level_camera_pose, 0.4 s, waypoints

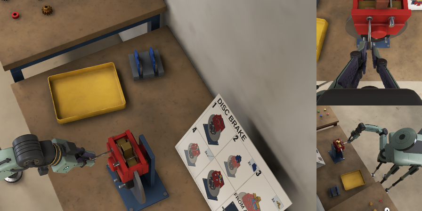R -184 1449 660, 54 80 27, 44 0 -90, 11. Base. Camera 1722, 2 86 51, 100 -2 0
R454862415554580527544500410011 B500500500

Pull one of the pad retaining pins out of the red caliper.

R452862414554580526544500410000
